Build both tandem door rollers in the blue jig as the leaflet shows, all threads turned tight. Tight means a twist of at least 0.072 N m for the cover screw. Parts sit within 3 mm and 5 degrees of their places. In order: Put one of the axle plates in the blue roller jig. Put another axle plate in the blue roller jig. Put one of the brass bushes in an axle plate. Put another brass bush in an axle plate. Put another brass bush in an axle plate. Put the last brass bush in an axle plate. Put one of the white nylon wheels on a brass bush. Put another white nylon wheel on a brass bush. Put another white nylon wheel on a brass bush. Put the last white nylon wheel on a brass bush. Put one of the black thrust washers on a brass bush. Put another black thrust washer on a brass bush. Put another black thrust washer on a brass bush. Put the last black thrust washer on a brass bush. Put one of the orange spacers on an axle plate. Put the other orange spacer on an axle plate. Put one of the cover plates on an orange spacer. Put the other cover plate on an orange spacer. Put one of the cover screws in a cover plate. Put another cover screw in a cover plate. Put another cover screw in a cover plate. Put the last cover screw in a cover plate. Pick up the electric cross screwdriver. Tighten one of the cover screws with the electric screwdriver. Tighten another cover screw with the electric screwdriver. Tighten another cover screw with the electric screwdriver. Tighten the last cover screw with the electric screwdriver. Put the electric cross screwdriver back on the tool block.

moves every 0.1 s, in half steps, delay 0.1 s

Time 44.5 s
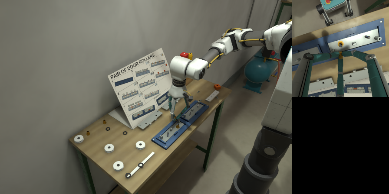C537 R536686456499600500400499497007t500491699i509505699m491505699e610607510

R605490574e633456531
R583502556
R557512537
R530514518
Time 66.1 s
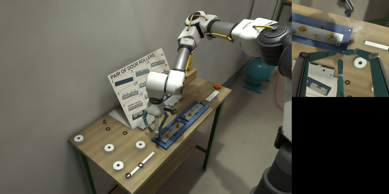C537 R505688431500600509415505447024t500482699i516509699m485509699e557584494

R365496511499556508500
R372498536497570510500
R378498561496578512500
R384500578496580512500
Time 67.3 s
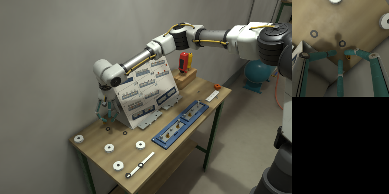C537 R448689458495600505414493551024t500482699i516509699m485509699e538590479

hold
R495506505
hold
hold
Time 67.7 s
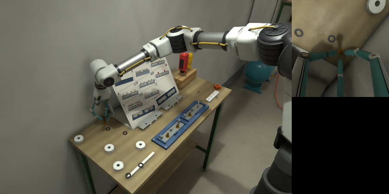C537 R443691463494600505421492561024t500482699i516509699m485509699e536592476

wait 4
R504494499
hold
hold
hold
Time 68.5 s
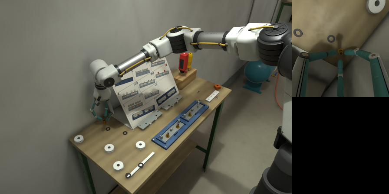C537 R443692463493600505421491561024t500482699i516509699m485509699e536592476

hold
R500508498
R498520498
R498528500
R498530500
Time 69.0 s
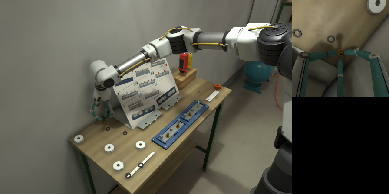C537 R443693463493600505421492561024t500482699i516509699m485509699e535593475

R500524500
R502516500
R502508498
hold
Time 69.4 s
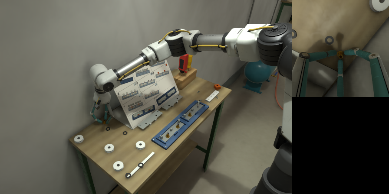C537 R442697463493600505421492561024t500482699i516509699m485509699e534595474

hold
hold
Rt500502500i498499500m502499500
Rt500504500i496498500m504498500
Rt500504500m504498500
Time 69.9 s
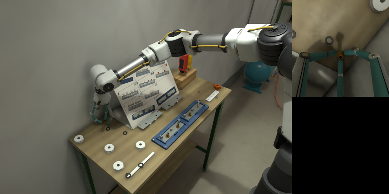C537 R442698463493600505421491561021t500483699i515509699m485508699e534595473

Rt500504500i496498500m504498500
Rt500504500i497498500m504497500
Rt500504500i497498500m504497500
Rt500504500i497498500m504497500
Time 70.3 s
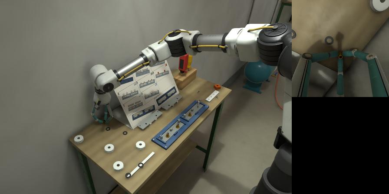C537 R442698463493600505421491561011t500488699i511506699m490505700e534595473

Rt500501500i499499500m502499499
Rt500505498i494496497m507496497
Rt500508497i489494496m511494495
Ri490494496
